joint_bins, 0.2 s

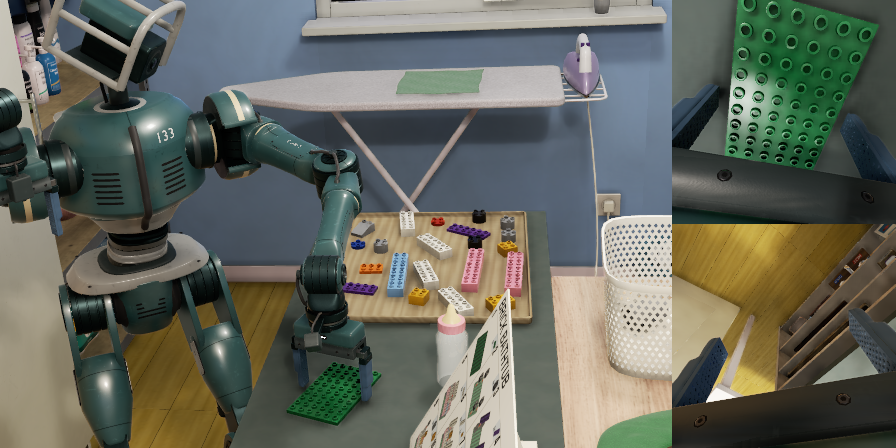R joints -31 139 50 93 130 -93 18, 433 -250 325, 1 0 -100, -35 94 -1, 110. L joints 87 21 -100 53 -87 80 -19, 607 186 19, 0 1 -100, -78 -62 -1, 110. Torso joints 368. Base. Camera 1975 -311 945, -86 33 -40, 38 92 -7

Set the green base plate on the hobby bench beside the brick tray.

128 128 128 128 128 128 128 255 128 127 126 127 129 127 128 255 128 128 128 128
